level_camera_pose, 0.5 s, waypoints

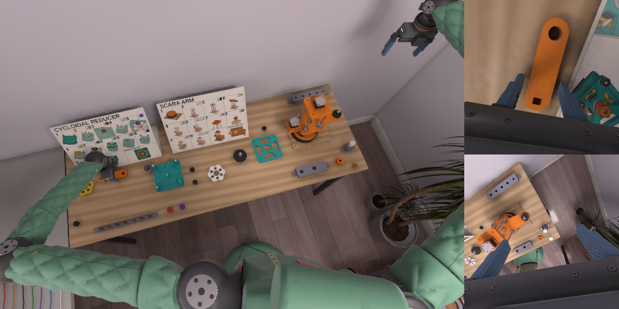R 643 811 725, 0 100 0, 100 0 -3, 110. L -603 1305 381, 0 100 -1, -25 1 97, 56. Base. Camera 1329, 0 94 35, 100 0 0
R661703431500600500600500497110 L349826345500600499475501597056 B500500500

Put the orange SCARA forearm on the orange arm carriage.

L349828345500600499475501597056
